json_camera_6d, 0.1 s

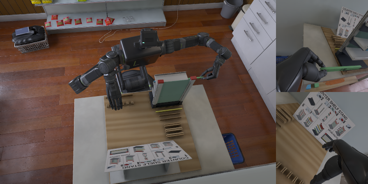R -121 42 1049, -4 48 87, 32 84 -45, 96, tips 15 -12 123, 21 106 124, 4 106 125, -13 107 122, -28 104 102. L 464 -107 1270, -81 38 45, -20 -89 40, 0, tips 15 -37 124, 16 -55 126, 7 -45 63, -10 -43 56, -22 -42 51. Base. Camera 1981, 4 -48 -88
{"right": {"position": [-0.121, 0.042, 1.049], "rotation": [0.948, -0.258, 0.189, 0.317, 0.837, -0.447], "gripper": 0.096, "thumb": [0.015, -0.012, 0.123], "index": [0.021, 0.106, 0.124], "middle": [0.004, 0.106, 0.125], "ring": [-0.013, 0.107, 0.122], "little": [-0.028, 0.104, 0.102]}, "left": {"position": [0.464, -0.107, 1.270], "rotation": [-0.552, -0.233, -0.801, -0.202, -0.894, 0.399], "gripper": 0.000, "thumb": [0.015, -0.037, 0.124], "index": [0.016, -0.055, 0.126], "middle": [0.007, -0.045, 0.063], "ring": [-0.010, -0.043, 0.056], "little": [-0.022, -0.042, 0.051]}, "base": [0.000, 0.000, 0.000]}

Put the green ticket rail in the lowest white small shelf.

{"right": {"position": [-0.122, 0.042, 1.049], "rotation": [0.948, -0.259, 0.187, 0.317, 0.837, -0.446], "gripper": 0.096, "thumb": [0.015, -0.012, 0.123], "index": [0.021, 0.106, 0.124], "middle": [0.004, 0.106, 0.125], "ring": [-0.013, 0.107, 0.122], "little": [-0.028, 0.104, 0.102]}, "left": {"position": [0.405, -0.110, 1.261], "rotation": [-0.519, -0.243, -0.819, -0.194, -0.900, 0.390], "gripper": 0.000, "thumb": [0.017, -0.050, 0.120], "index": [0.018, -0.041, 0.121], "middle": [0.006, -0.044, 0.063], "ring": [-0.010, -0.042, 0.056], "little": [-0.021, -0.042, 0.051]}, "base": [0.000, 0.000, 0.000]}
